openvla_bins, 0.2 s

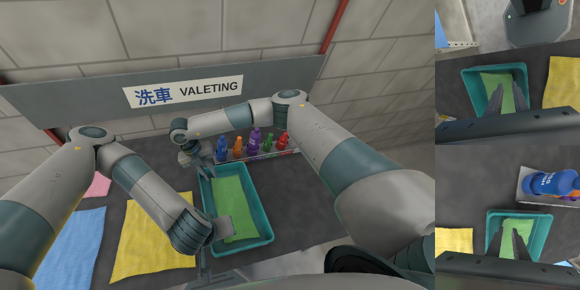R -27 129 710, 36 67 65, 92 -37 -12, 24. L 21 297 560, 30 47 83, -92 37 12, 24. Base. Head -12 48. Camera 686, 0 -67 -75

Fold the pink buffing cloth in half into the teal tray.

134 116 123 127 135 151 57 115 117 121 127 134 152 57 128 128 128 128 128
